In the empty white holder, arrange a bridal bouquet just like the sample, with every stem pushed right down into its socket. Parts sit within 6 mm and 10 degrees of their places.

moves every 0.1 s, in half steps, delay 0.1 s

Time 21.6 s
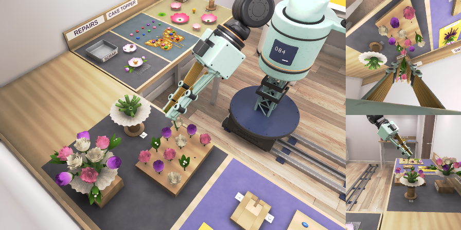C550 R492635373444573460526470408019e590485467

R400464544481498464500
R398466540483496466500
R396474539484494467500
R393486539483494468500
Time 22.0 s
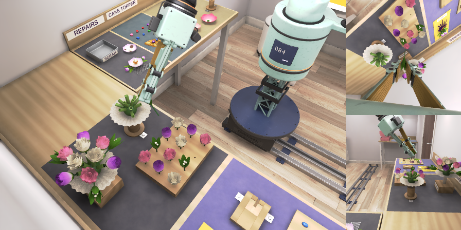C550 R472628383464580451518454413019e574488480

R392496541483492468500
R392504541482490470500
R393514539484486471500
R404524535486486475500
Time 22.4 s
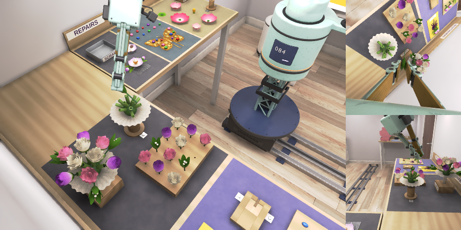C550 R451627392487581443511444418019e550504488

R414528527485486480500
R425534523487486484500
R431538522489486487500
R436544521491488489500
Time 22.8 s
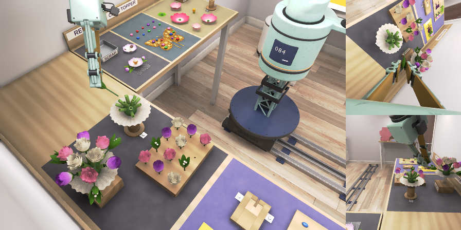C550 R432633399508578437511437423019e530527492

R442552520491488489500
R449570520493490490500
R470578515494492491500
R502568504497494490500
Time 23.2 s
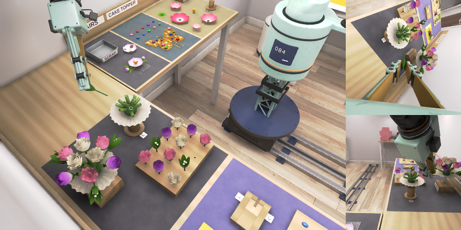C550 R422645404519575436511434426019e515553494

R520544497500498493500
R522524493
R515508496
hold
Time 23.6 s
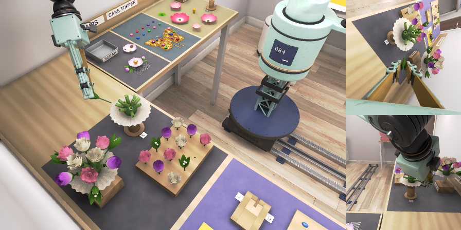C550 R426651404522574436510433426019e515555493

hold
hold
R506504499498500499500
R511506498
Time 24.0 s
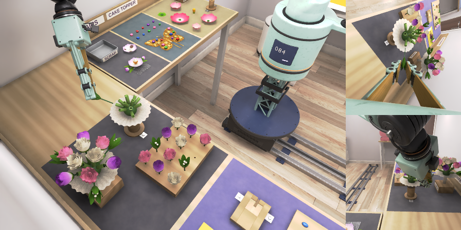C550 R426651404522574436510433426019e515555493

R520508497
R528506495
R531508495
R530510496
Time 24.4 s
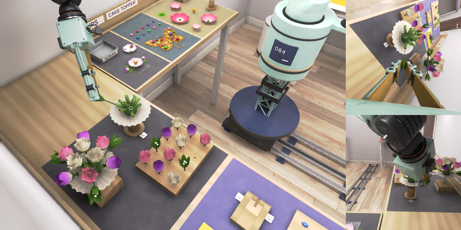C550 R431653403522573435509432427019e517549493

R522508496
R517504497
R510502497
hold
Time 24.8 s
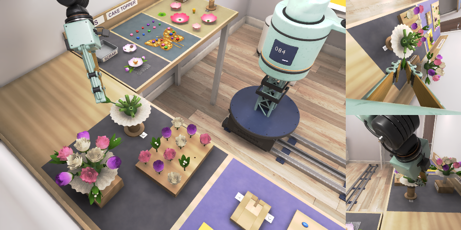C550 R435654402522573436510433427019e519546492

hold
hold
R501502498500500500532
hold
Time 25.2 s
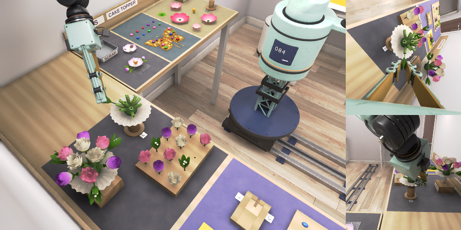C550 R435654402522574436510433426019e519546492

hold
hold
hold
hold
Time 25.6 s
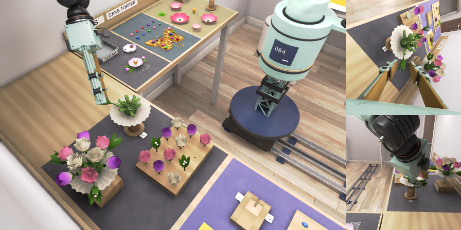C550 R435654402522574436510433426051e519546492

hold
hold
hold
hold
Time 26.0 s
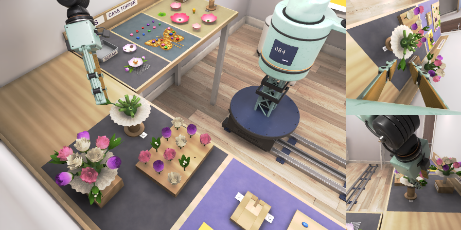C550 R435654402522574436510433426051e519546492

hold
R496488509
R494474523
R491448540499502502500
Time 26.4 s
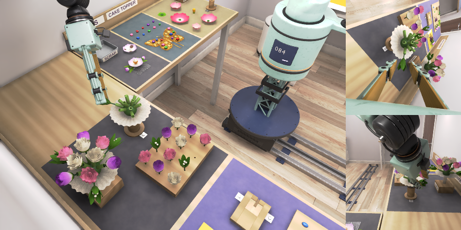C550 R435653403522574436510433426051e519545493

R496432547496504502494
R521428529491510506500
R547442504487514508500
R566454483489516512500
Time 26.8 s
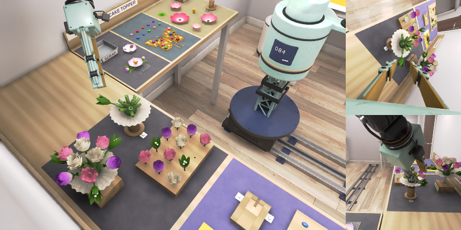C550 R438639410514569429507428431045e527527500

R566466476493518517500
R569476468495520521500
R571484462503522524500
R572490461509522526500
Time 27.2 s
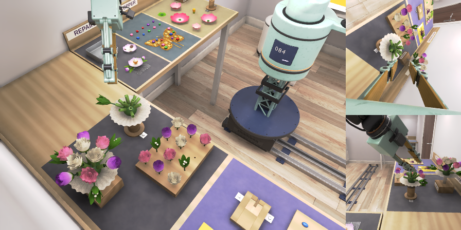C550 R450634404496566425508425434045e545505499

R575492457515520528500
R572498458521516529500
R570502454526514529500
R568504453529512525500
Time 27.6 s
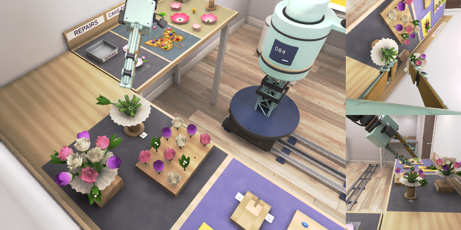C550 R465633396472569433513434426045e565490489

R568508453534510522500
R565512453535508520500
R564514452536508518500
R562522454536506518500
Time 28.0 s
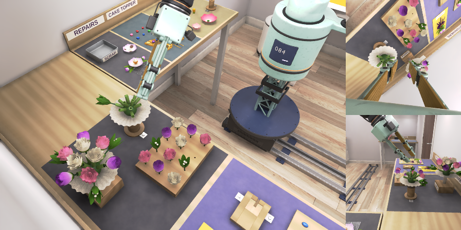C550 R478634387457576451517454413045e581485477

R559524451536506518500
R558530450536508518500
R554538445537508514500
R548548443536508508500
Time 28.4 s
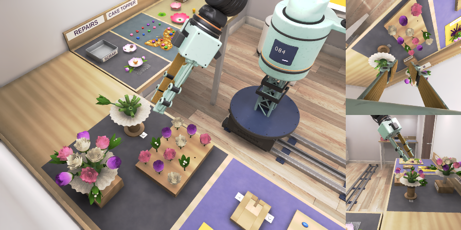C550 R491640378446580473517479404045e592489460

R531566446532506503500
R511578454523504502500
R491564471512502501500
R484540488
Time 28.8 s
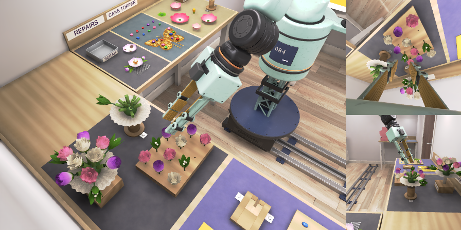C550 R496655367443582493513501401045e591502443

R487514498499500502500
R494504498
hold
R500498500498500499500
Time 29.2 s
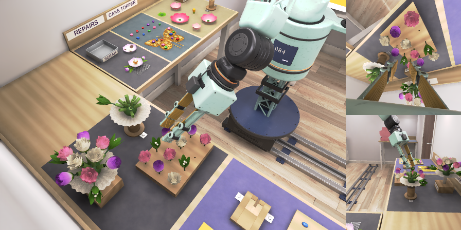C550 R494656367443582493513501401045e590504441

hold
hold
R490518497
R476536495
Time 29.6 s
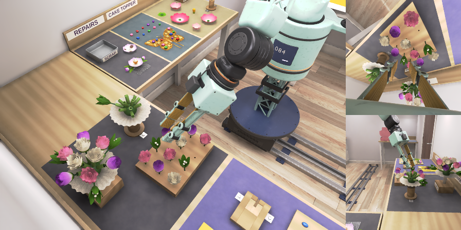C550 R494656367443582493512500401045e589504441

R465552494
R463550496
R468542497
R475536497499500502470
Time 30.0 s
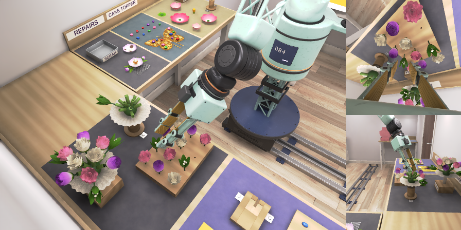C550 R487666366444582493512500401045e583513437

R486520500
R491512499
hold
hold
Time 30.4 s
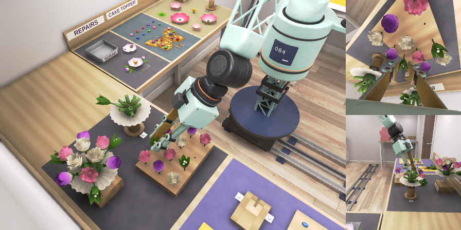C550 R484670366443582493512500401032e581515437

hold
hold
hold
hold
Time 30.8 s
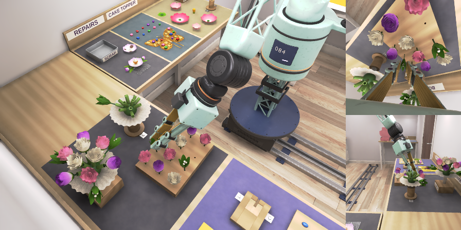C550 R484670366443582493512500401020e581515437

hold
hold
R500496500
R500484500
R502454501
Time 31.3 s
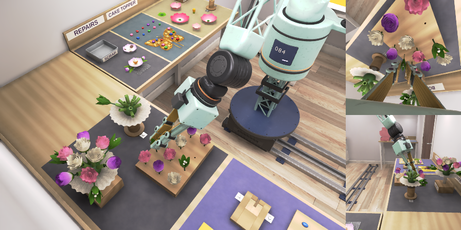C550 R484670366443582493512500401019e581514437

R503428507499502502500
R507416522495514507500
R511424537492526514500
R514440542491532520500
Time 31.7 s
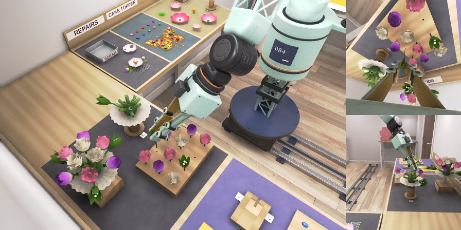C550 R485654370439579494504496400019e587505443

R515454540490532525500
R515466540490532525500
R517470542486530527500
R519472543483528527500
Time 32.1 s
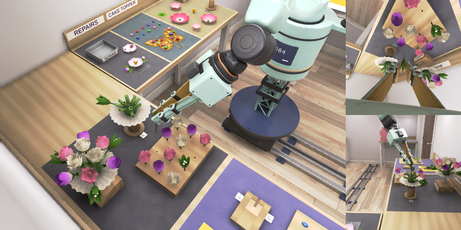C550 R488646377428569500487487402019e594500443

R518478547480526528500
R517482549480522528500
R516482553477520528500
R514486556473516527500
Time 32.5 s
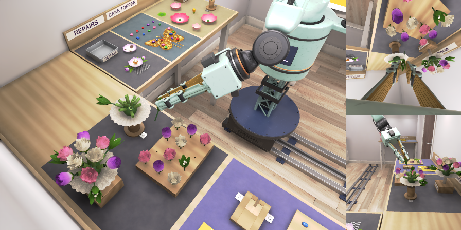C550 R492641388415553503475466409019e599498442

R511490560470514525500
R509494560468512521500
R506498561467510518500
R502500563466508517500
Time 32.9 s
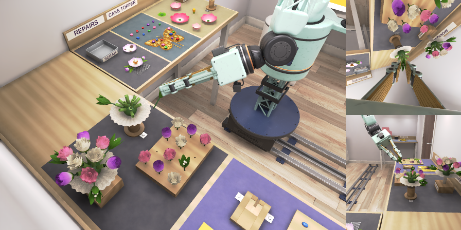C550 R494639399409541499476445420019e598498443

R500504566462506515500
R496510564461504509500
R494516560461502507500
R488520558460502504500
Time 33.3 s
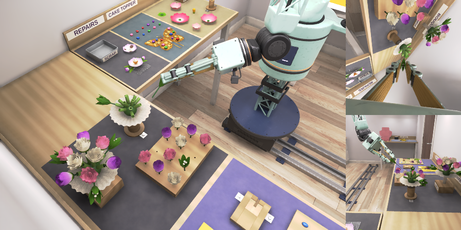C550 R494640412406532491479423439019e591500446

R485526556462502502500
R477534550461504499500
R469542540462504498500
R463544518471502499500
